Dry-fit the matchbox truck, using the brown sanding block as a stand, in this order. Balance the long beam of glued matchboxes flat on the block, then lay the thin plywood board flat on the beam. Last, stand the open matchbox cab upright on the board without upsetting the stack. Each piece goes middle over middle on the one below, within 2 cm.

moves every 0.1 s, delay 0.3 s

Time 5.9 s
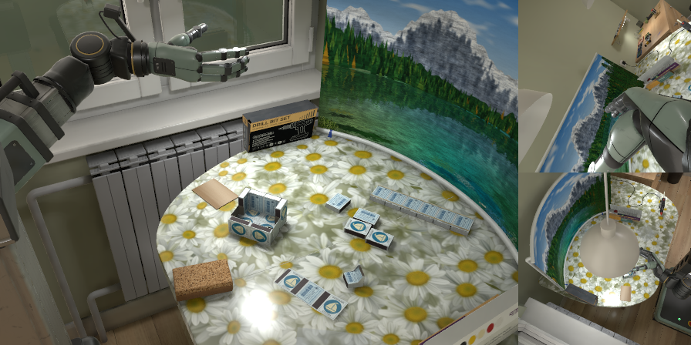C536 R481580467573494568568518429096t515488623i521606624m504606625r487607622e412590433

R499499501
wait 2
Re501501500
Re501502500
Re500503501
Re501503501
R500498501e501503501
Re501504502
Re501505502
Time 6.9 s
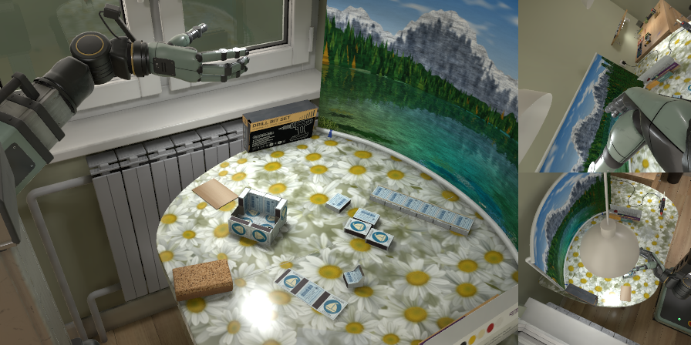C536 R481580467573494568568518429096t515488623i521606624m504606625r487607622e412591433

Re501505502
Re501505502
Re501505502
Re501505502
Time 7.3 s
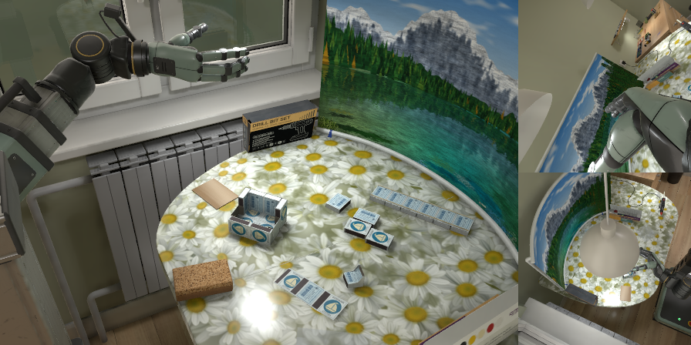C536 R481580467573494568568518429096t515488623i521606624m504606625r487607622e413592434

Re501505502
Re501505502
Re501505502
R499500501e502506502
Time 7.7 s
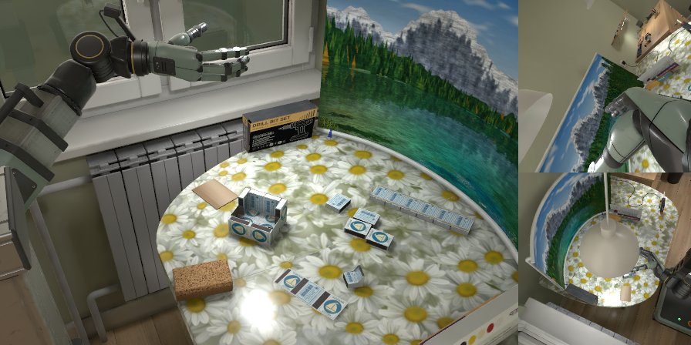C536 R481580467573494568568518429096t515488623i521606624m504606625r487607622e413593434

Re501504501
Re501504501
Re501503501
Re501503501
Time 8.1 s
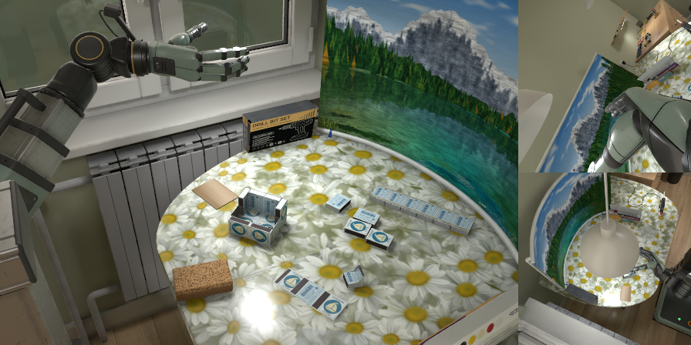C536 R481580467573494568568518429096t515488623i521606624m504606625r487607622e414595435

R500500500
hold
hold
hold
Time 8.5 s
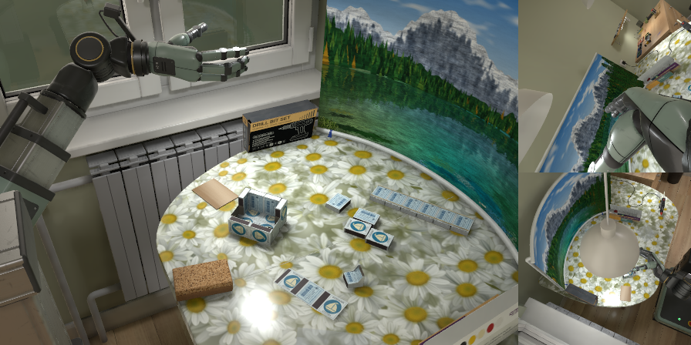C536 R481580467573494568568518429096t515488623i521606624m504606625r487607622e414595435

hold
R499500501i499500500m500491500r500498500
Ri497500500m500470494r500475500
Ri495500500m501448474r501445484
Ri495500500m502451454r502442458
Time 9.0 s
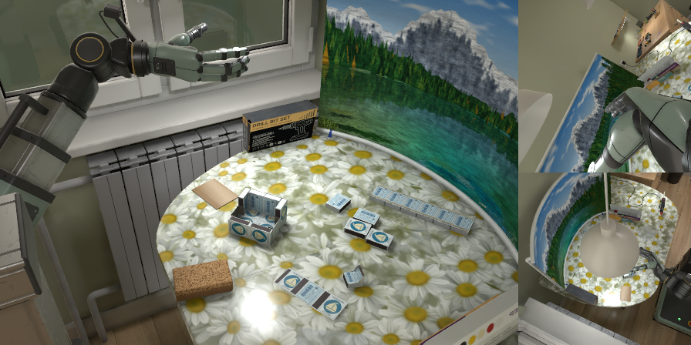C536 R481580467573494568568518429096t515488623i521606624m504604625r487606622e414596435

Rm502472458r502464447
Rr501491466
Rr501499486
Rr501500496
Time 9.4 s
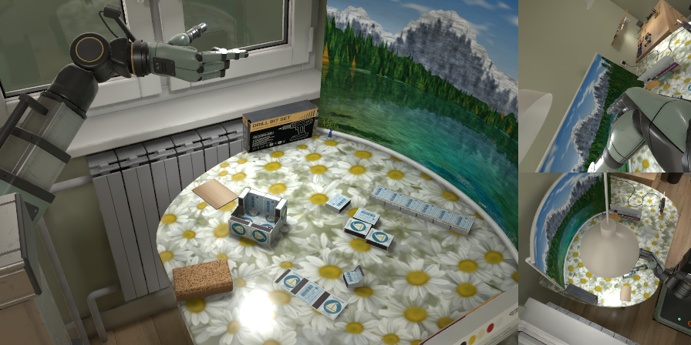C536 R481580467573494568568518429072t515488623i515605624m506545582r489541581e414596435

hold
R500500501t500502501i500493502
R503500501498499498500t500505502i500490502
R507500502495498497500t500508501i500491501
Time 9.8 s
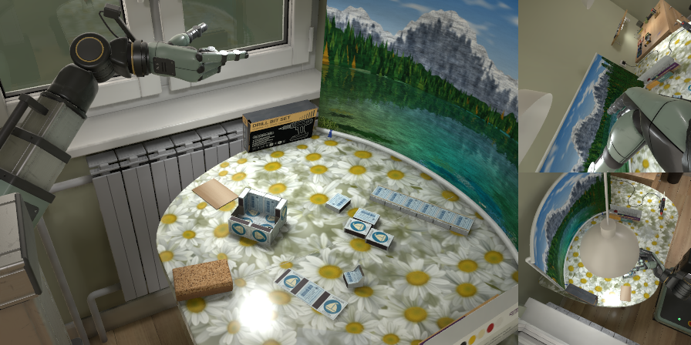C536 R481580467573494568568518429072t515488623i515605624m506543575r490540567e414596435

R512499503491497495500t500510501i500495500
R516499504488497493500t500505500i500497500
R521499505484496490500t500504500
R525500505482495488500i500497500m500500499r500500499
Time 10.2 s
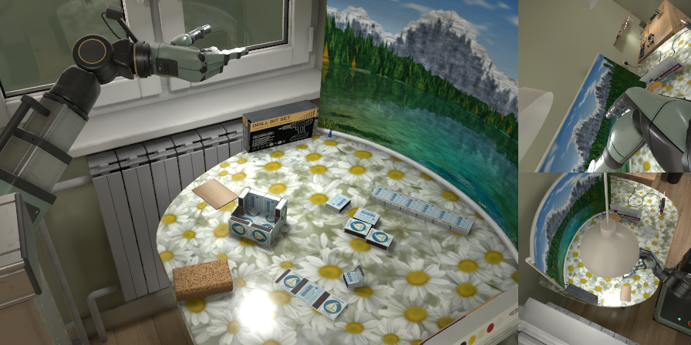C536 R483580467572495570570513429057t515496625i515594625m506543575r490540567e416596435

R528501506480495487500t500507501i500492501m500500497r500500498
R529501505479495487500t500501500i500500499m499500500r499500500
R530501505479496487500i500502500m500500501
R530502505479497486500r500500501
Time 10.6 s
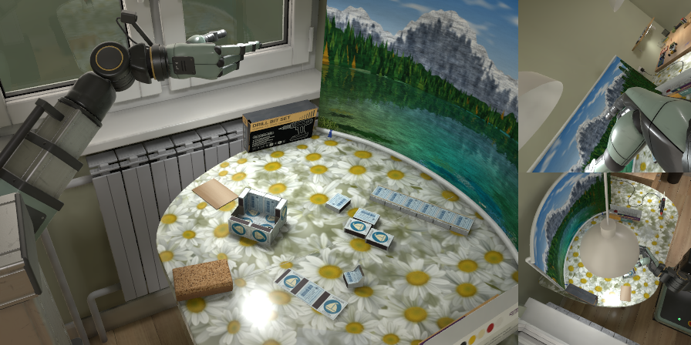C536 R491580469568500574573491433050t515501625i515590626m506544573r490540566e423599433

R530504505480499485500
R530505505481501484500
R530507505482502483500
R531508504482503482500
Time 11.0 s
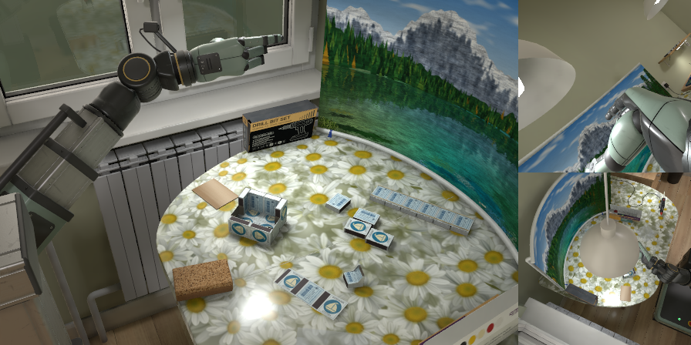C536 R501581471566508575572464441052t515501625i515592626m506544574r490540566e433602432

R531509504482502482500
R531510503481502483500
R531511503481501484500
R531512502480500485500
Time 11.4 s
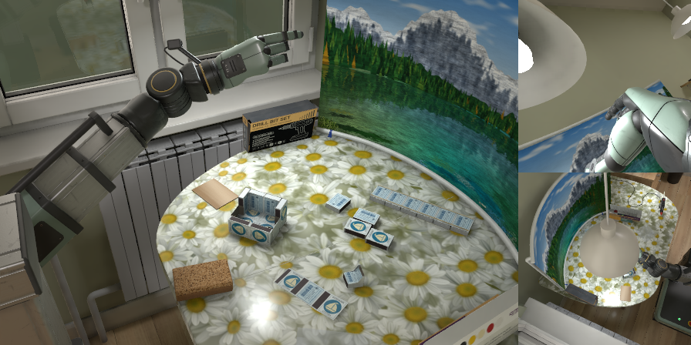C536 R511584472569509571561439449052t515501625i515592626m506544574r490540566e444609432

R531513502479498487500
R530514502478498489500
R530516501476497492500
R530516500475498494500
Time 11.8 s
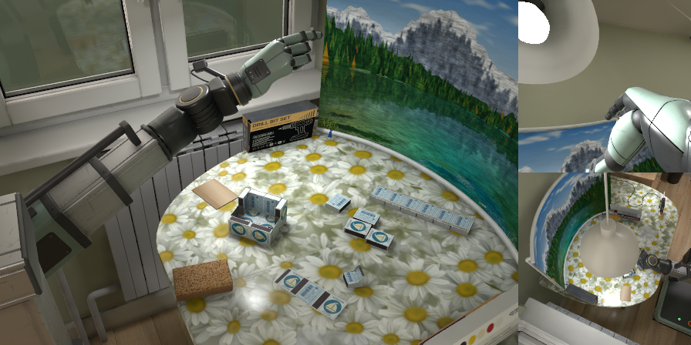C536 R522588472572513569548419465052t515501625i515592626m506544574r490540566e456614430

R531518500475498496500
R531518500475498497500
R531520500475497498500
R531521499475497498500
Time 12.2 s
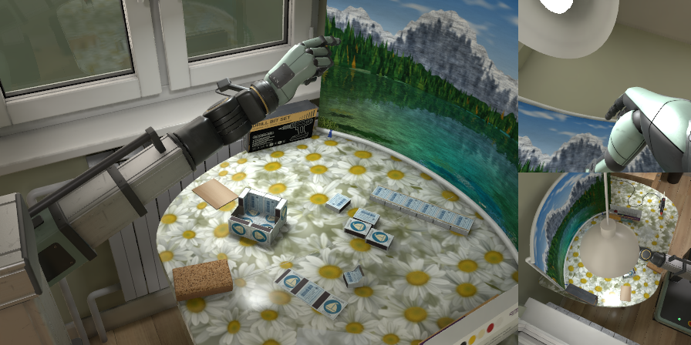C536 R532594473571526565541409490052t515501625i515592626m506544574r490540566e466615426

R530523499475497500500
R530524499475499501500
R530525499475500503500
R531526499475502504500
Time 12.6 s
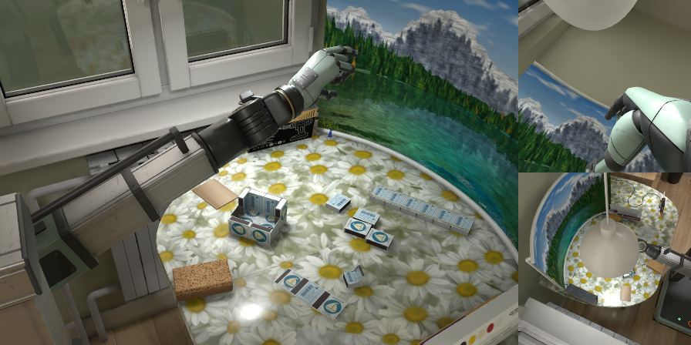C536 R542601472570542558539410518052t515501625i515592626m506544574r490540566e477613423

R531528498475504505500
R531530499475505506500
R531532498475506506500
R531533498476506506500
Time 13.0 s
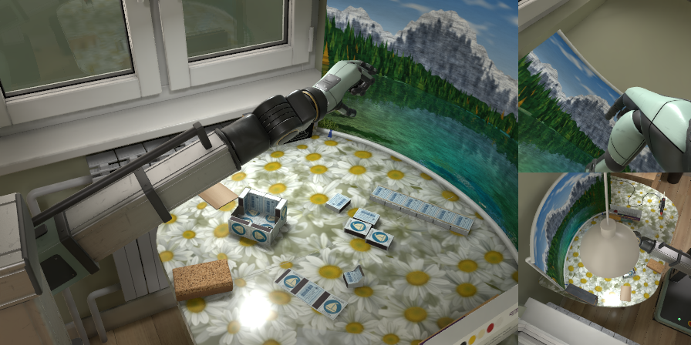C536 R553611471569558543542420542052t515501625i515592626m506544574r490540566e487610424

R531535498476507506500
R531537498476507506500
R531540498476506506500
R530541498476504507500
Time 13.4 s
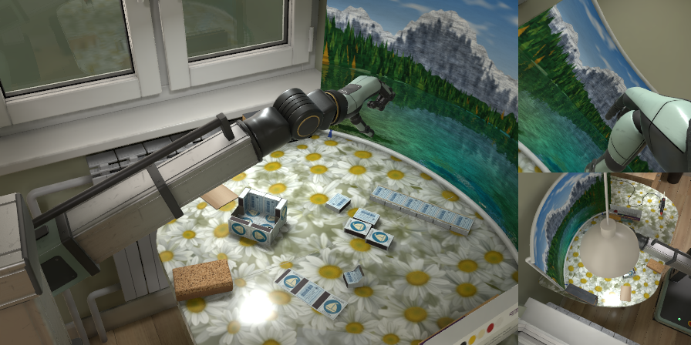C536 R563623469567572520550437559052t515501625i515592626m506544574r490540566e496610429

R529541497476501509500
R529540497477499510500
R528541496478497511500
R527540496479495512500
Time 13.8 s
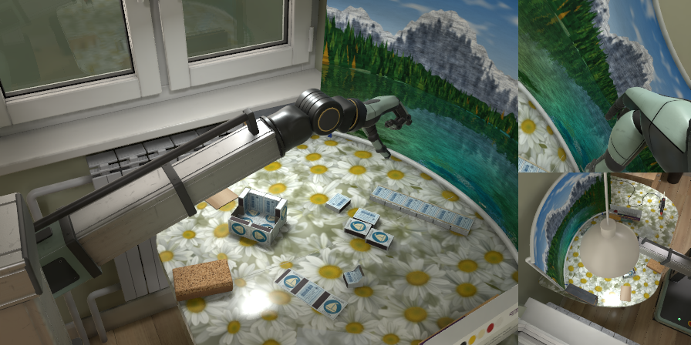C536 R573637468561579496558458570052t515501625i515592626m506544574r490540566e507612436

R524537496481495511500
R521533497483495510500
R516526498487496508500
R512519498491497506500
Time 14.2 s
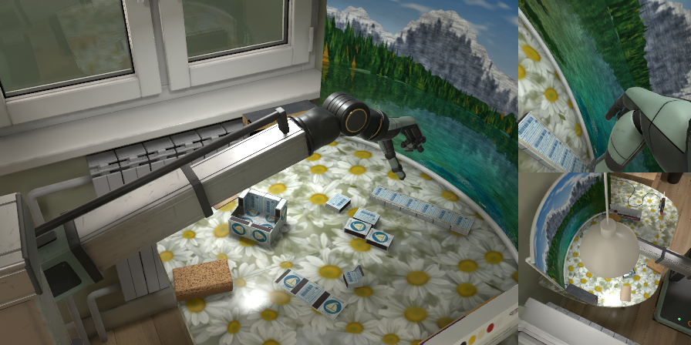C536 R583651465551583479558484580052t515501625i515592626m506544574r490540566e521616441

R506511499495498504500
hold
hold
hold
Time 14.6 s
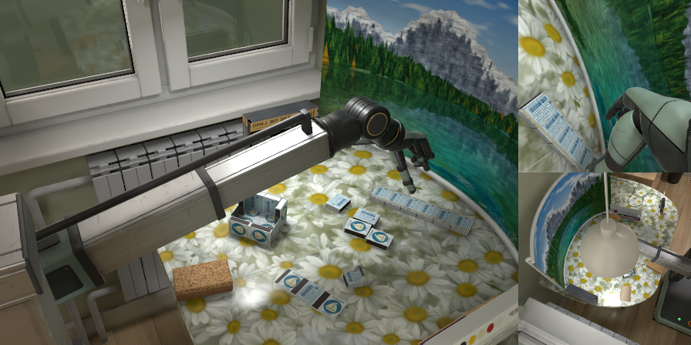C536 R587659464546584470556499583052t515501625i515592626m506544574r490540566e529619444

hold
hold
R499498501
R499497501
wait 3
R500506500
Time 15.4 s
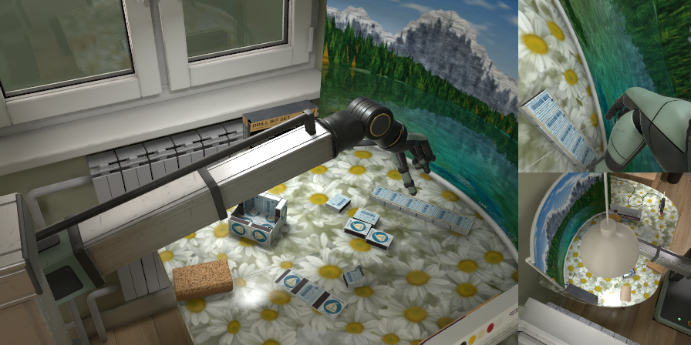C536 R587659464545584470555500583052t515501625i515592626m506544574r490540566e529618444

R501513499
R503523497499500500500
R504528496
R504531496
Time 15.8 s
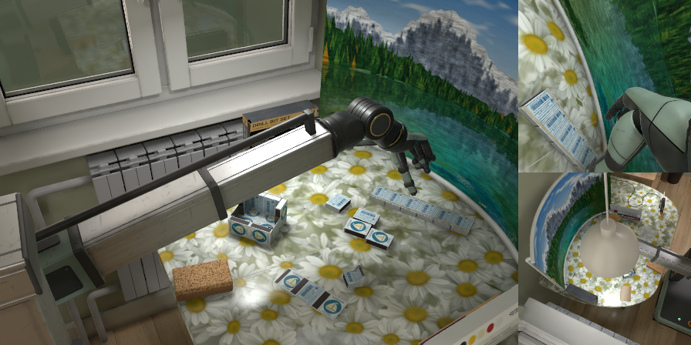C536 R588660464545584470555500583052t515501625i515592626m506544574r490540566e530620444

R503530497500501500500
R503525498
R502520498
R502515498
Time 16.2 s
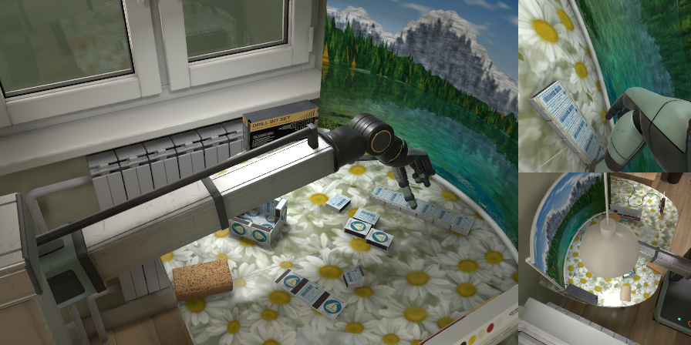C536 R589670463545584469555500583052t515501625i515592626m506544574r490540566e531629443

R501510499
R500506500
hold
hold
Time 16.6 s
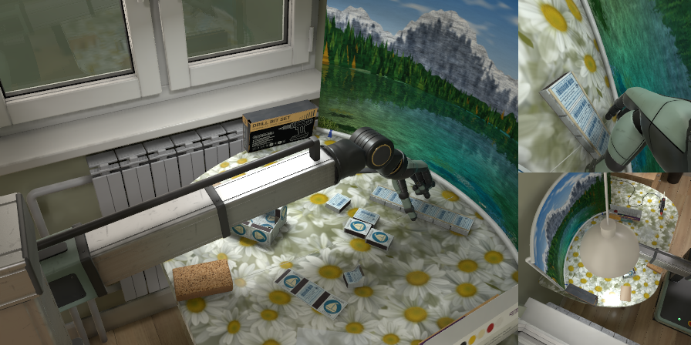C536 R590676462545584469556500583052t515501625i515592626m506544574r490540566e532634442

hold
Rt500501500
Rt500504500i500497500
Rt500508500i500493500
Rt500510500i500490500
Rt500511500i500490500
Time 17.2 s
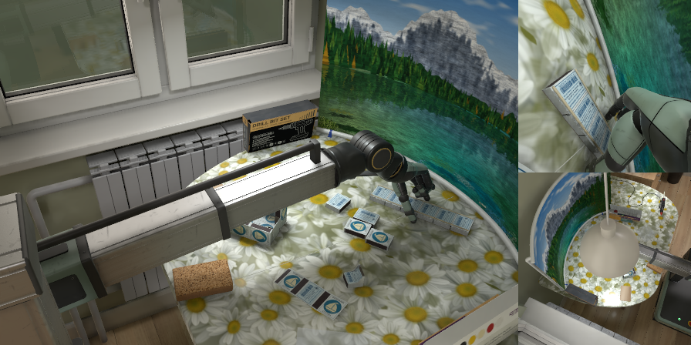C536 R590677462545584469556500583050t515502625i515591626m506544574r490540566e532635442

Rt500510500i500490500
Rt500509500i500494500
Rt500497500i500499500
Rt500501499i501495499m500500499r500500499
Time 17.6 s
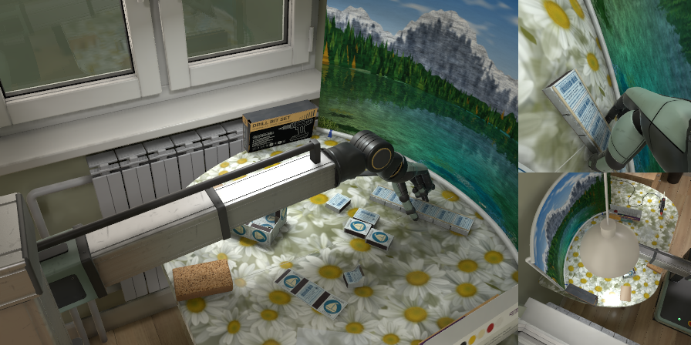C536 R590677462545584469556500583032t515515625i515579626m506544574r490540566e532635442

Rt500506499i501490499m500500497r500500497
Rt501511498i501489498
Ri501491499m500500497r500500497
R499498500t501514498i501488498m500500497r500500497
R499494500t500513499m500500497r500500497
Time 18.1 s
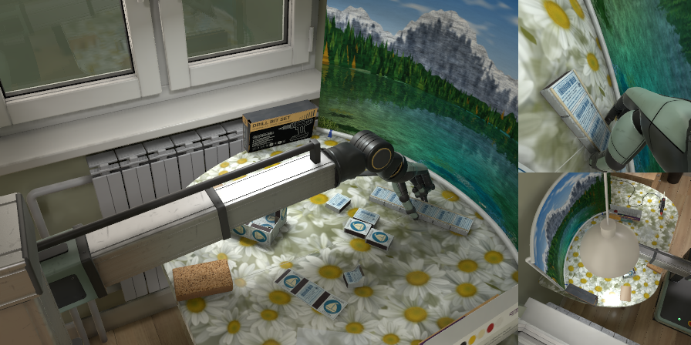C536 R590677462545584469556500583031t515514624i515576626m506544572r490541564e532635442

R499489500m500500497r500500497
R499480501m500500497r500501497
R499473501
R497464500500499500500m500500497r500501498
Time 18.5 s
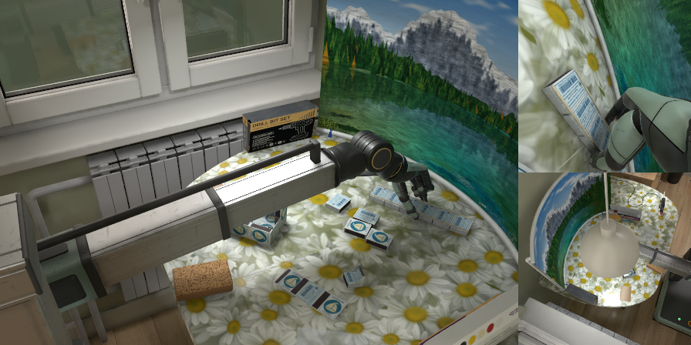C536 R590677462545584469556500583030t515515624i515576625m506544568r490541561e532634442

R494458498500498500500
R483455493500495500500m500501498r500501498
R471455488500491500500
R456465480500486500500
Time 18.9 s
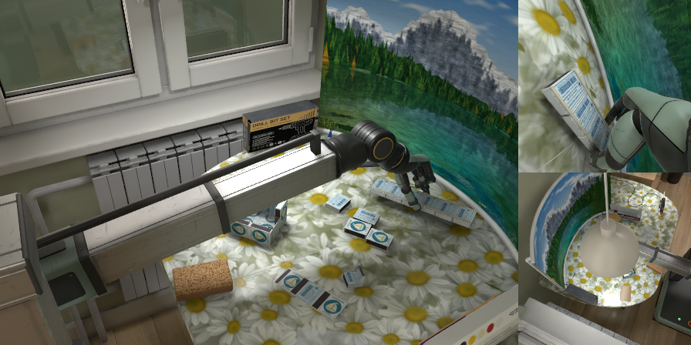C536 R590668462545584470555500583030t515515624i515576625m506544565r490542557e532625442

R445477475500482500500
R437489471500479500500
R434495469500478500500
R433498469500477500500
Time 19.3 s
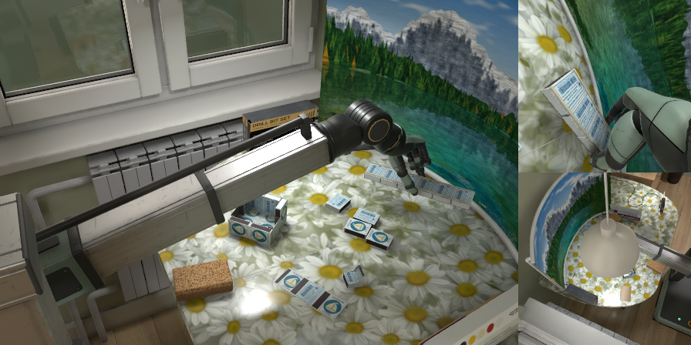C536 R580655458548584475546500589030t515515624i515576625m506545564r490543556e522615433

R433499469500477500500
R434499469500477500500
R433500469500478500500
R434500469500478501500
